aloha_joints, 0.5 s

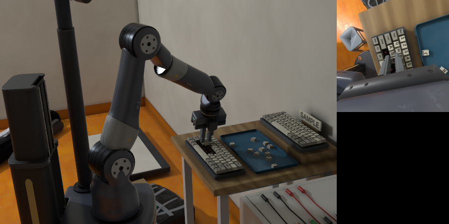R joints -36 26 98 24 53 -87, 353 306 49, -12 32 -94, 95 32 -1, 15. Torso joints 373. Camera 300 -1347 816, -4 93 -37, 100 2 -6
[-0.631, 0.451, 1.704, 0.427, 0.933, -1.516, 0.13, 0.373]

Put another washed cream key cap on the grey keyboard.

[-0.630, 0.457, 1.703, 0.428, 0.932, -1.527, 0.27, 0.373]
